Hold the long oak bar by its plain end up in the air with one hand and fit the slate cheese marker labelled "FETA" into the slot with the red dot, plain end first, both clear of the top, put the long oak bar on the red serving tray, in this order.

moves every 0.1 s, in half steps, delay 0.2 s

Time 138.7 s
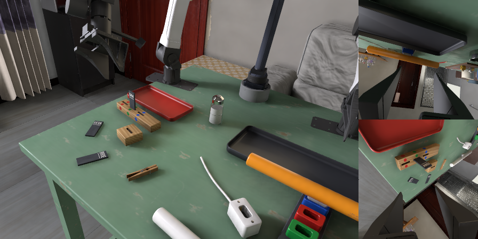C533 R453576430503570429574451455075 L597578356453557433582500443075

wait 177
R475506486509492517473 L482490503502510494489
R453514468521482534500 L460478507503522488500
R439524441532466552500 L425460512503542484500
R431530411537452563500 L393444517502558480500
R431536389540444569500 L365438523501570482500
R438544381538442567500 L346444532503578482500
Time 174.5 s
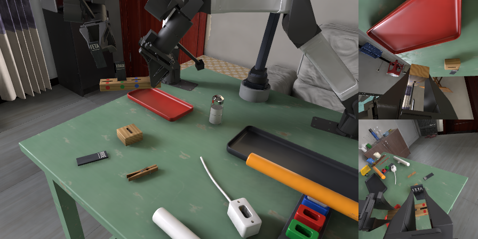C533 R448554419520548414402512484023 L481579427438578493514503401036

R507534513
hold
R502504502
hold
hold
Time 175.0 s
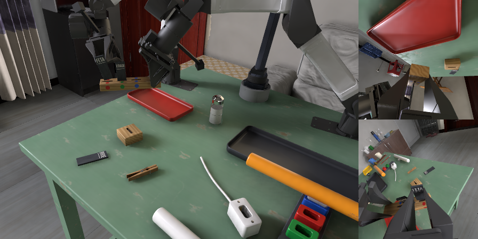C533 R449564423522546414403517484023 L481579427438578493514503401036

hold
hold
hold
hold
R502500502
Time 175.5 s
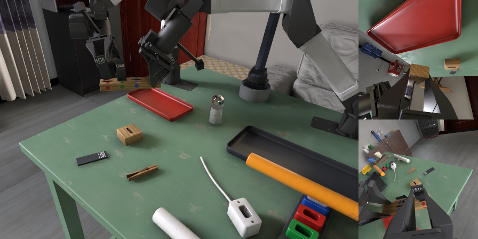C533 R449564423522546414403515484023 L480579427438578493514503401036

hold
hold
hold
hold
hold
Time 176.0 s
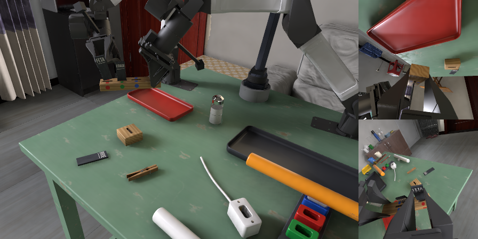C533 R449564423522546414403515483023 L480579427438578493514503401036

hold
hold
hold
hold
hold
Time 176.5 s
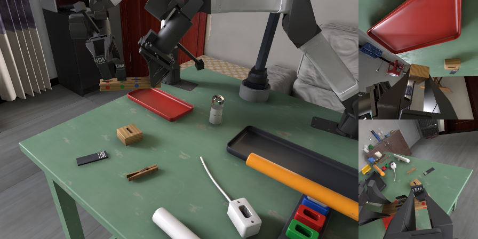C533 R449564423522546414403515483023 L480579427438578493514503401036

hold
hold
hold
R502502502492500499500 L486468497501496510500
R504504504492500501500
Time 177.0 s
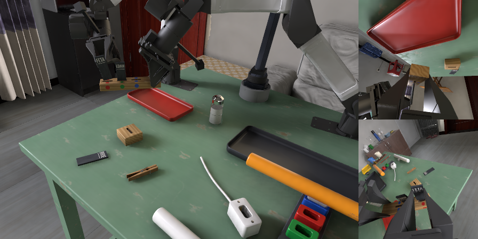C533 R449564423522546414403515483023 L480579427438578493514503401036

R502506504
R498508502 L488470497
R494508502
R490512501494500500500
R492518503
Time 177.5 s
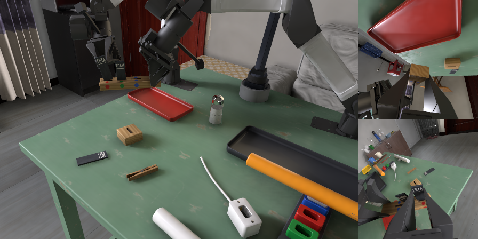C533 R450564423522545413403514483023 L480578427437578493514503401036

R494520502
R496520502
hold
hold
hold
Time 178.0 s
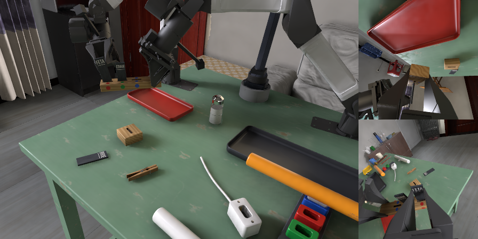C533 R449566423522543413403515482023 L481578427438578493514503401036

hold
hold
hold
hold
hold
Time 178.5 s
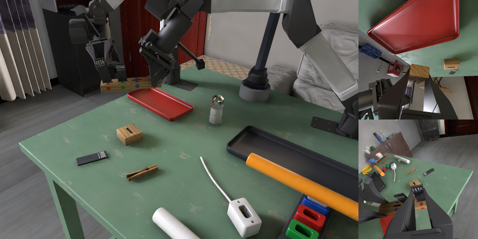C533 R449566423522543412403514482023 L481578427438578493514503401036

hold
hold
hold
hold
hold
